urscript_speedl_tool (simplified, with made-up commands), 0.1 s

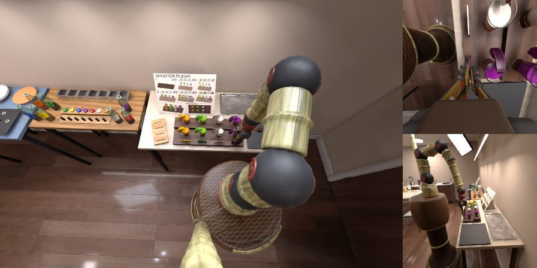R 240 947 414, -5 100 1, 3 0 100, 2. Camera 1032, 0 90 44, 100 0 0

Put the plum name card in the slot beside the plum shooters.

speedl(in_tool([-0.007, 0.001, 0.020, 0.00, 0.00, 0.00]), a=5)
rq_move(255)
